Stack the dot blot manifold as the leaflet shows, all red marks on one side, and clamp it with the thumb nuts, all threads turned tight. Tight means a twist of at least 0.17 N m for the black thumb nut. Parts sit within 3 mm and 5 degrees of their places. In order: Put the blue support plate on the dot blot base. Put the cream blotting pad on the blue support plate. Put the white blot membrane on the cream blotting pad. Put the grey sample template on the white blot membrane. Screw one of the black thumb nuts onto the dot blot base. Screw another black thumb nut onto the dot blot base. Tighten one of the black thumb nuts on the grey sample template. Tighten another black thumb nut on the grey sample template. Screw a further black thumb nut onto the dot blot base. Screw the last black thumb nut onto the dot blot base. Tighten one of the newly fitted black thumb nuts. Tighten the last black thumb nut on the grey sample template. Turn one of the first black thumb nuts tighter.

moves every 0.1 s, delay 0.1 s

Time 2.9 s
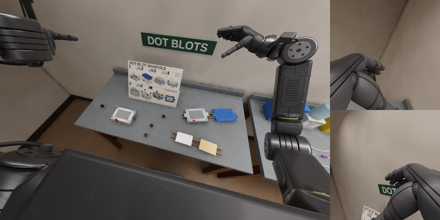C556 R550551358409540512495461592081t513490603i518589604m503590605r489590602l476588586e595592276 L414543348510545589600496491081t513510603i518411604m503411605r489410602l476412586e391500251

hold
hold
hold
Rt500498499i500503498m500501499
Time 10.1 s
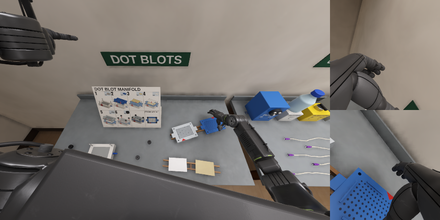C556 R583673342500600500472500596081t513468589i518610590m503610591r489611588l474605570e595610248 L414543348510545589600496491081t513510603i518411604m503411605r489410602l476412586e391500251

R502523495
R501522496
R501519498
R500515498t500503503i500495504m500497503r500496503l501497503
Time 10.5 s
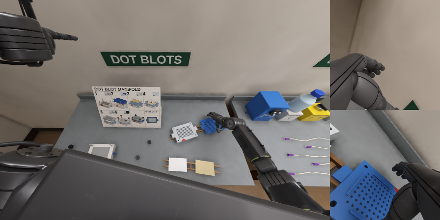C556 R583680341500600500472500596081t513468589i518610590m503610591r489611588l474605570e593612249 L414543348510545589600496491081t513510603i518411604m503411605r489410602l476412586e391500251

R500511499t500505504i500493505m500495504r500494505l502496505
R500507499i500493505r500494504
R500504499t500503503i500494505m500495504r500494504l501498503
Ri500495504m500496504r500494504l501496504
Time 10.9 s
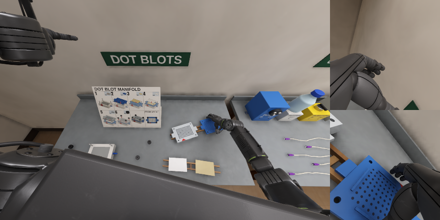C556 R583684341500600500472500596081t513473593i518603596m503605595r489605593l475601575e592612250 L414543348510545589600496491081t513510603i518411604m503411605r489410602l476412586e391500251

Rt500501502i500494504m500496504l501496504
Rt500502501m500495503r500496503l501496504
Rt500504503i500498501m500494504r500495503l500496504
Rt500504502m500494503r500495503l500495504
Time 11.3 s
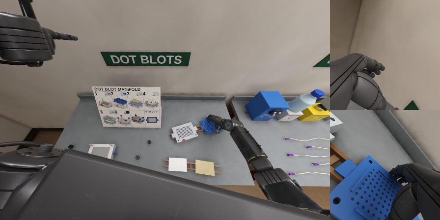C556 R583684341500600500472500596081t513475595i518600598m503599599r489599597l477596579e592612250 L414543348510545589600496491081t513510603i518411604m503411605r489410602l476412586e391500251

Rt500504502m500495503r500495503l500495504
Rt500501500i500496502m500499500r500499500l500495503
Rt500505502i500493503m500498500r500498501l500497502
Rt499509504i500491504m500496500r500497501
R500497499t499510504i500491504r500497501
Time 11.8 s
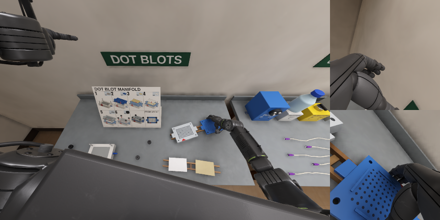C556 R583684341500600500471500596081t513478597i518599599m503598600r489598598l477590584e592612250 L414543348510545589600496491081t513510603i518411604m503411605r489410602l476412586e391500251

R500493499t499508503m500495501
R501488499i500490504
R501482499t497506502
R500476499
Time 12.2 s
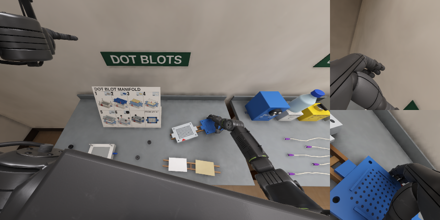C556 R583681341500600500472500596081t514480598i518599599m503599600r489599597l477590584e593612249 L414543348510545589600496491081t513510603i518411604m503411605r489410602l476412586e391500251

R500469500
R500460500
R500454500500501500500
R500455499
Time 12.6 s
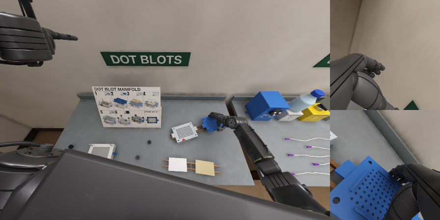C556 R583670341500600500472500596081t513480598i518599599m503599600r489599597l477590584e597610246 L414543348510545589600496491081t513510603i518411604m503411605r489410602l476412586e391500251

R500461499
R500470499t497505502m501494502r501496502
R500478499
hold
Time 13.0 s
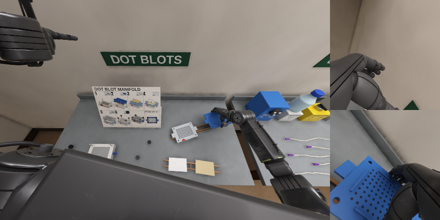C556 R583658341500600500472500596081t513480598i518599599m503599600r490599597l477590584e601607245 L414543348510545589600496491081t513510603i518411604m503411605r489410602l476412586e391500251

hold
R500498499
hold
Rt498505501r500495502
B499500501
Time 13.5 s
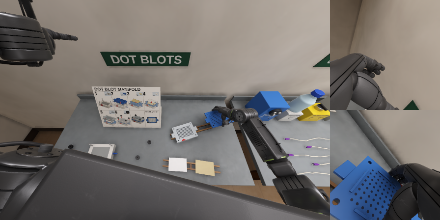C556 R583656341500600500472500596081t512480598i518598599m504598600r490598598l477590584e601607245 L414543348510545589600496491081t513510603i518411604m503411605r489410602l476412586e391500251

B495504508
B486510521
B475518536
L493500495 B465524550
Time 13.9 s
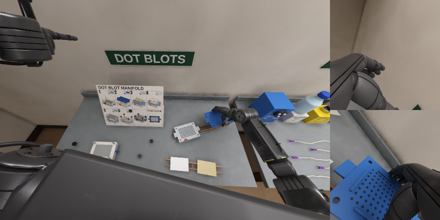C556 R582657340499600500472500596081t513480598i518599599m504599600r490598598l477590584e599606243 L413543347509545589600497491081t513510603i518411604m503411605r489410602l476412586e388500248

B457530561
B450533570
B447535575
B446535576
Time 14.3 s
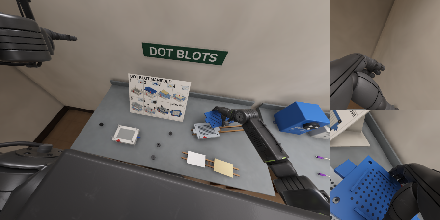C556 R583656340500600500472500596081t513480598i518599599m504599600r490598598l477590584e602607244 L414543348510545589600496491081t513510603i518411604m503411605r489410602l476412586e391500250

Rt497503501i500489504m500493502 B448535574
B451532569
B457528561
B465523550
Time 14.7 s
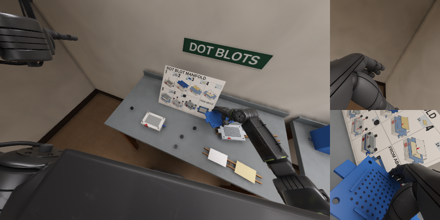C556 R584656341500600500472500596081t513480598i518598599m504598601r490598598l477590584e603607246 L414543348510545589599496491081t513510603i518411604m503411605r489410602l476412586e392500252

B476518536
B487510520
B496504510
B504504512
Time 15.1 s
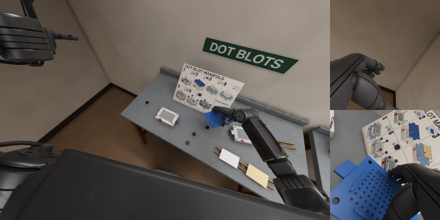C556 R584655341500600500472500596081t513480598i518598599m504598601r490598598l477590584e603607247 L414543349510545589599496491081t513510603i518411604m503411605r489410602l476412586e392500253

B510509526
B515514542
B518519555
B521523565
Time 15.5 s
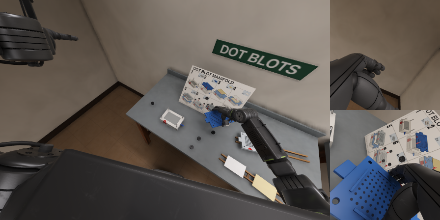C556 R583656341500600500472500596081t513480598i518598599m504598601r490598598l477590584e600607246 L413543349510545589600496491081t513510603i518411604m503411605r489410602l476412586e389500252

B523526572
B524527576
B524527576
B523525573
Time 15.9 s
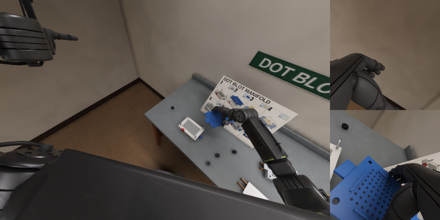C556 R583656341500600500472500596081t513480598i518598599m504598601r490598598l477590584e601607245 L414543348510545589600496491081t513510603i518411604m503411605r489410602l476412586e390500251

B521523567
Rt498504501m500494501r501494502 B519520558
B515516546
B510510531
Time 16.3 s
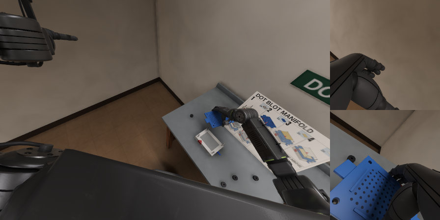C556 R583656340500600500472500596081t514480598i518598599m504598601r490598598l477590584e602607245 L414543348510545589599496491081t513510603i518411604m503411605r489410602l476412586e391500250

B505505515
hold
hold
hold
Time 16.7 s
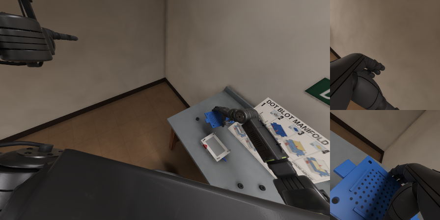C556 R583656341500600500472500596081t514480598i518598599m504598601r490597598l477590584e601607245 L414543348510545589600496491081t513510603i518411604m503411605r489410602l476412586e391500251

hold
hold
hold
hold
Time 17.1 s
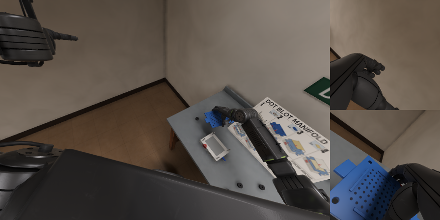C556 R583656341500600500472500596081t514480598i518598599m504598601r490597598l477590584e601607245 L414543348510545589600496491081t513510603i518411604m503411605r489410602l476412586e391500251

hold
hold
hold
hold
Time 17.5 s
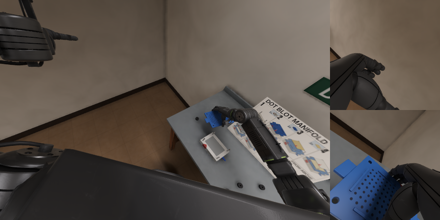C556 R583656341500600500472500596081t514480598i518598599m504598601r490597598l477590584e601607246 L414543348510545589600496491081t513510603i518411604m503411605r489410602l476412586e390500251

R500499499500496500500
R500499497500491500500t496504501i500489504r500495502
R500499495500485500500
R499500492500481500500
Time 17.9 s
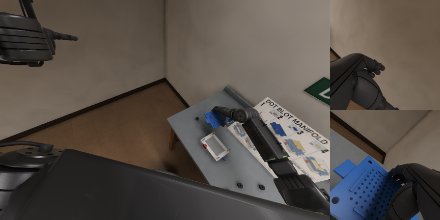C556 R583656340500600500464500593081t514480598i518598599m504598601r490598598l477590584e602605246 L414543348510545589600496491081t513510603i518411604m503411605r489410602l476412586e391500251

R499501490500479500500
R499501487500478500500
R499502485500477500500
R498502483500477501500
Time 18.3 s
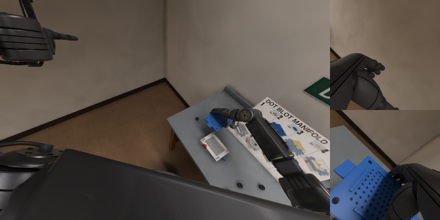C556 R583657337501600500441500581081t514480598i518598599m504598601r490598598l477590584e605603246 L414543348510545589600496491081t513510603i518411604m503411605r489410602l476412586e391500251

R498503482500477501500
R498502481500477500500
R498503480500477500500
R498503479500478500500
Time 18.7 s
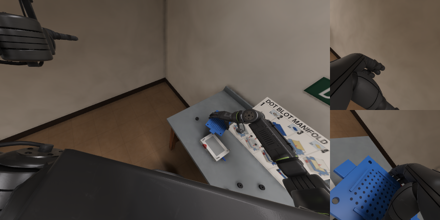C556 R582658331500600500421500562081t514480598i518598599m504598601r490598598l477590584e606602245 L414543348510545589600496491081t513510603i518411604m503411605r489410602l476412586e390500251

R498504478500478500500
R498504477500478500500
R498504477500477500500
R498503477499477500500
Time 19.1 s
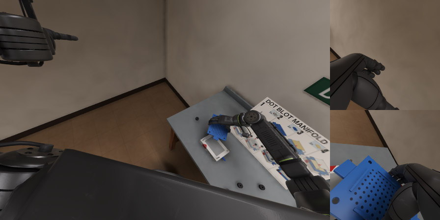C556 R582660323500600501408500539081t514480598i518598599m504598601r490598598l477590584e607601244 L414543348510545589600496491081t513510603i518411604m503411605r489410602l476412586e390500251

R497503477499477500500e505494501
R497504477499477500500e507490502
R498504477500478500500e509488503
R498504478500478501500e509488504
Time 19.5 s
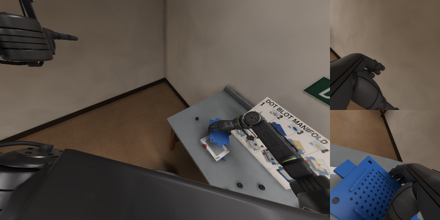C556 R581661316500600500401500512081t514480598i518598599m504598601r490598598l477590584e610598244 L414543348510545589600496491081t513510603i518411604m503411605r489410602l476412586e391500251

R498504478500478501500e508489505
R498504479500477500500e507489507
R498504480500477500500e505489508
R498504481499477500500e504490509
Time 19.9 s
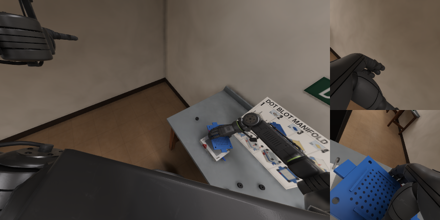C556 R580663308500600501401500485081t514480598i518598599m504598601r490598598l477590584e612594246 L414543348510545589600496491081t513510603i518411604m503411605r489410602l476412586e390500251

R498504483499478500500e503491510
R499504485500478500500e502492511
R499504488500481500500e502492511
R499504491500484500500e501492512
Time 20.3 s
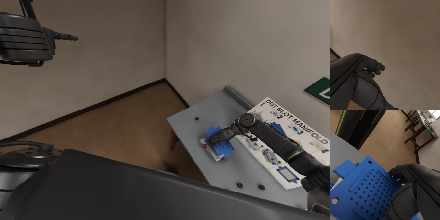C556 R580665303500600500408500460081t514480598i518598599m504598601r490598598l477590584e613591249 L414543348510545589600496491081t513510603i518411604m503411605r489410602l476412586e391500251

R499504494500489500500e500494510
R500505496500492500500e499496508
R500504497
hold
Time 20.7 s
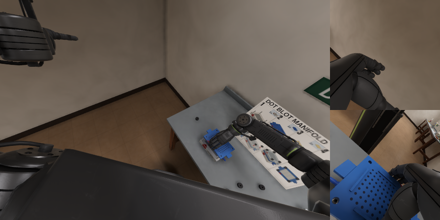C556 R580667302500600500413500450081t514480598i518598599m504598601r490598598l477590584e613590252 L414543348510545589600496491081t513510603i518411604m503411605r489410602l476412586e390500251

hold
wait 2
R499500499
R498501498499500499500e500498504
R497501497e501495505
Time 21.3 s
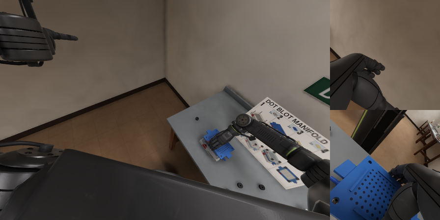C556 R579667302500600500414500450081t514480598i518598599m504598601r490598598l477590584e613590253 L414543348510545589600496491081t513510603i518411604m503411605r489410602l476412586e390500251

R496501498e501494505
R497503498e500497505
R498505498e499499505
R500506499e498499505
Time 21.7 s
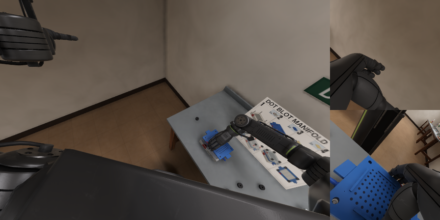C556 R579668301501600499414500450081t514480598i518598599m504598601r490598598l477590584e613588254 L414543348510545589600496491081t513510603i518411604m503411605r489410602l476412586e391500251

R500506499e498499505
R500506499e498499506
R500506499e499499505
R500506499e499498506
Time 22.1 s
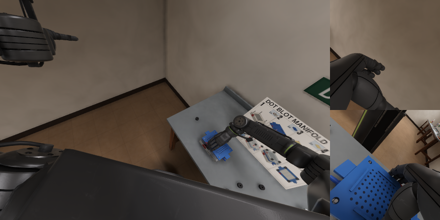C556 R579671301501600499414500450081t514480598i518598599m504598601r490598598l477590584e613588256 L414543348510545589600496491081t513510603i518411604m503411605r489410602l476412586e390500251

R500506499
R500506499
R500506499
R500506499
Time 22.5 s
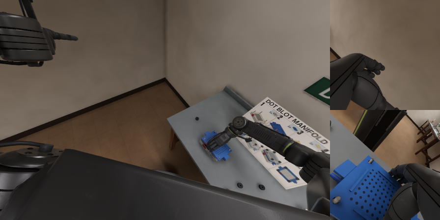C556 R579673301501600499414500450081t513480598i518598599m504598601r490598598l477590584e612588257 L414543348510545589600496491081t513510603i518411604m503411605r489410602l476412586e391500251

R499506499
R500506499
R500506499
R500506499
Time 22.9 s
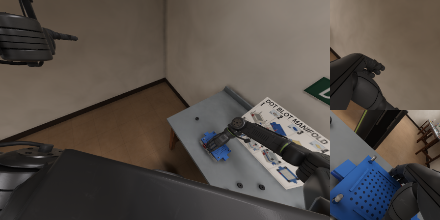C556 R579676301501600499414500450081t513480598i518598599m504598601r490598598l477590584e611590257 L414543348510545589600496491081t513510603i518411604m503411605r489410602l476412586e391500251

R500506499
R500507499
R500506500
R499504499
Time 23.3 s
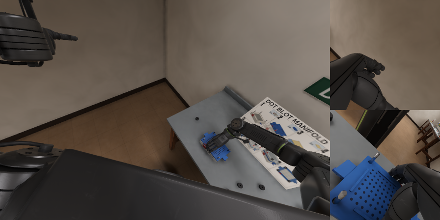C556 R579678301501600499414500450081t513480598i518598599m504598601r490598598l477590584e610591258 L414543348510545589600496491081t513510603i518411604m503411605r489410602l476412586e391500251

hold
R500499499
hold
hold
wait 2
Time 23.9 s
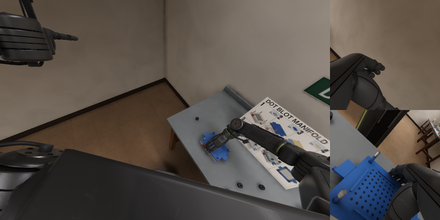C556 R579678301501600499414500450081t513480598i518598599m504598601r490598598l477590584e610591258 L414543348510545589600496491081t513510603i518411604m503411605r489410602l476412586e391500251

hold
Rt499503501i500493503m501496501r501497501
Rt500501500i500499500m500499500r500499500
Rt500499499i500501499m500501499r500501499l500501499
Rt498498499i500501499m500501499r500501499l500502499
Rt498497498i500501499m500502498r500502499l500503498
Rt499497498i500502498m500502498r500503498l500503498
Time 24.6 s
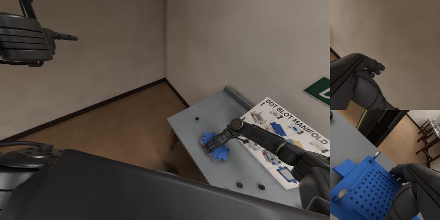C556 R579678301501600499414500450081t514478597i518600597m504600599r490599597l476592583e609591258 L414543348510545589600496491081t513510603i518411604m503411605r489410602l476412586e390500251

Rt498494495i500507495m500507495r500508494l500507494
Rt500492493i500509493m500510493l498511490
Rr500507494
Rr500505496
